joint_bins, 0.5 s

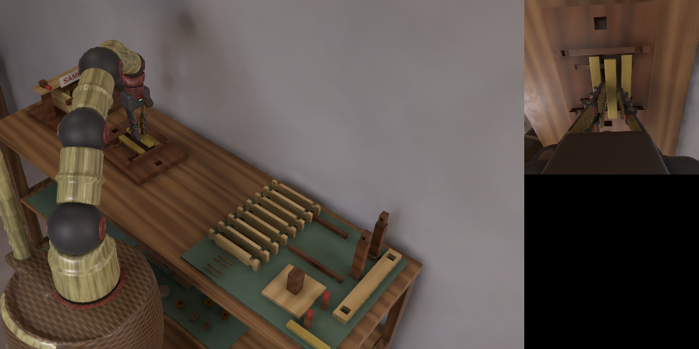R joints -40 49 20 56 0 56 -46, 614 485 886, -1 -1 -100, 100 -7 -1, 21. Torso joints 245. Base. Camera -428 -868 2161, 60 45 -66, 64 -77 5

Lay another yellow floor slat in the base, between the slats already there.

127 131 127 125 128 129 129 22 128 128 128 128
